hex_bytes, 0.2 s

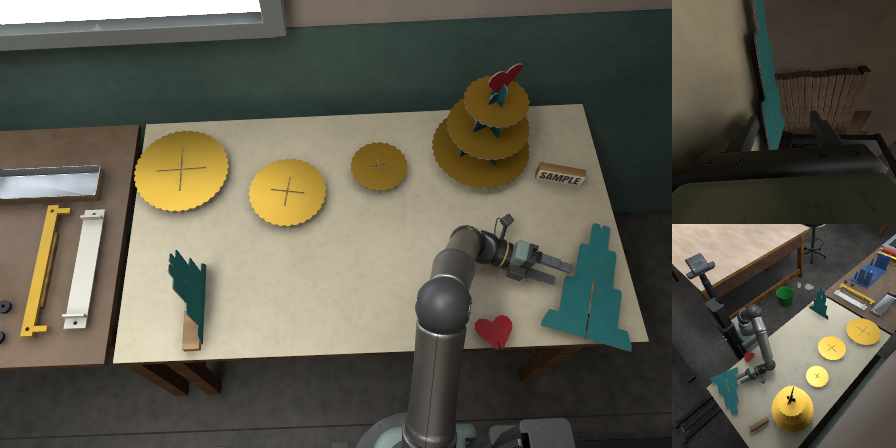R 475 1254 482, 94 14 -31, 14 -99 -5, 73. Base. Camera 1314, -3 90 44, 100 3 0

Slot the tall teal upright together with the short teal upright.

7F17CF8CB800800800557800800800
